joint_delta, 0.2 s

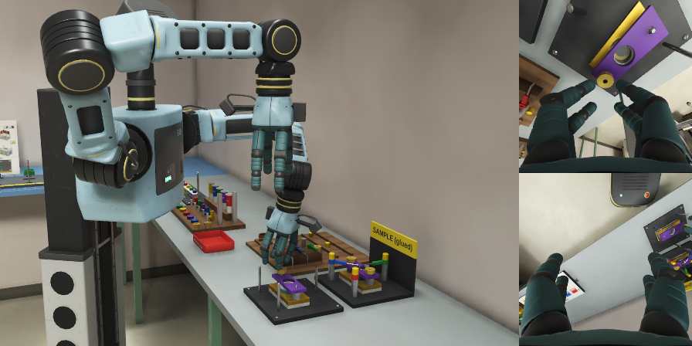R joints -10 132 32 109 -45 91 125, 389 -272 381, 0 0 -100, 0 100 0, 112, tips 19 -66 131, 19 66 131, -19 66 131, -19 -66 131. L joints 96 32 -110 113 -81 77 -30, 351 89 95, -20 6 -98, -30 -95 0, 27, tips 19 21 132, 19 -21 131, -19 -21 131, -19 21 131. Torso joints 662. Base. Camera 509 -1156 566, -16 97 -20, 99 16 1

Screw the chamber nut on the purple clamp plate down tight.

R499498498505497495502500 L494540496519504433840501t500500499i500500500m500499500r500501500 T503 B500500500
